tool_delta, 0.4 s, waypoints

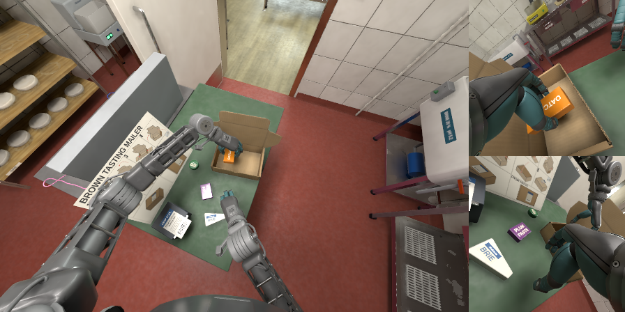R -17 691 73, 8 98 16, -42 -12 90, 71, tips 15 4 124, 21 89 125, 4 90 125, -13 90 121. L -20 677 314, 1 100 0, -99 1 16, 43, tips 16 -15 124, 21 -74 126, 4 -74 125, -13 -73 121. Base. Head 5 66. Camera 1663, 0 91 41, 100 0 0

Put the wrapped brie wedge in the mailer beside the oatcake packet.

R575499497511512523500t500500500i500500500m500500500r500500500 L491503522499499506485t500488498i500507499m500503499r500502500 B500500500
